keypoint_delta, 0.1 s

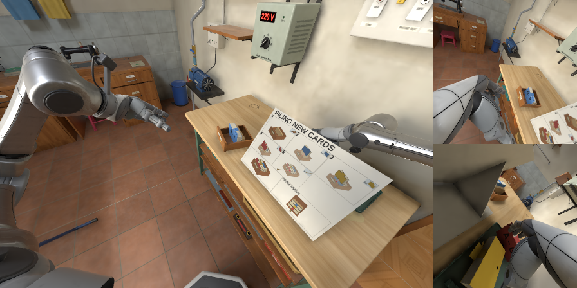R 478 516 501, 17 98 12, -62 1 78, 104, tips 6 -29 125, 25 130 123, 7 131 123, -12 132 119. L -155 274 388, 78 62 10, 38 -34 -86, 104, tips 9 10 133, 25 -112 135, 6 -113 135, -11 -113 131. Base. Camera 1395, 0 69 72, 100 0 0

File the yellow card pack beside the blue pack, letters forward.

R499521498501501503500499502t500499500i500500500m500500500r500500500 L500500500500500500500500500 B500500500
